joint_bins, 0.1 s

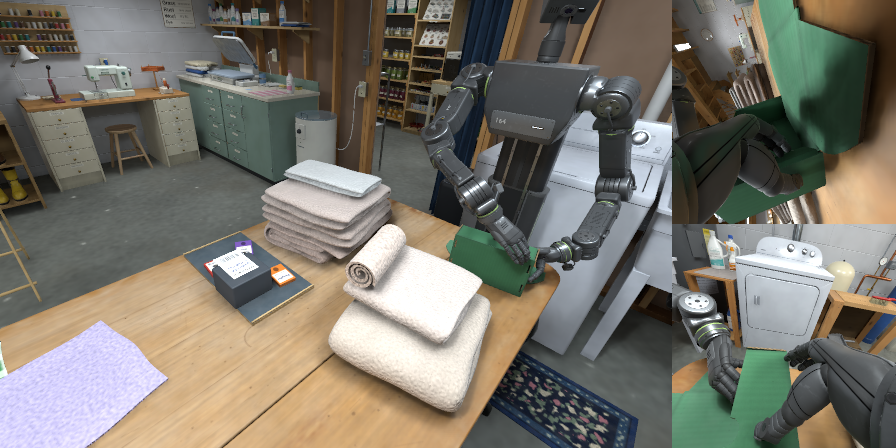R joints 57 -1 -77 56 96 -60 -22, 441 161 143, -48 8 -87, 26 97 -5, 81, tips 13 -8 102, 18 88 104, 4 89 106, -11 90 102, -23 87 86. L joints -26 17 3 100 94 -39 -159, 390 206 42, 88 -2 -47, -2 100 -7, 31, tips 13 -17 105, 18 -59 105, 4 -61 106, -11 -64 102, -23 -61 92. Torso joints 805. Base. Camera 1342 330 654, -63 -59 -51, -70 71 3

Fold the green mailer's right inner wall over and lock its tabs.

128 128 128 128 128 128 128 219 128 128 128 128 128 128 128 128 128 128 128 128 128 128 128 129 126 129 128 127 130 125 63 128 127 128 129 129 128 128 130 128 128 128 128 128 129 128 128 128 128 128
